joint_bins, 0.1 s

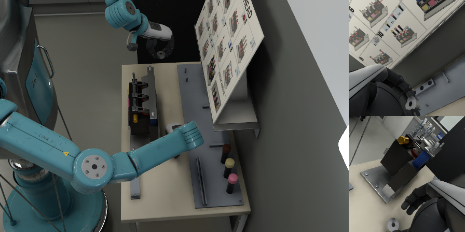R joints 68 28 -71 62 101 -69 -75, 529 -136 54, 0 0 -100, -13 99 0, 41, tips 15 19 124, 23 75 125, 6 75 126. L joints 125 17 -119 110 71 -80 108, 506 99 255, 4 14 -99, -96 -27 -8, 18, tips 15 -27 124, 24 -61 125, 6 -60 125. Torso joints 325. Base. Camera 447 -846 1075, 7 64 -77, 100 -9 2

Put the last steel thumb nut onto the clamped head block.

128 128 128 128 128 128 128 110 128 128 128 128 128 128 128 128 128 125 125 125 128 135 118 149 10 128 128 128 128 128 128 128 128 128 128 128 128 128
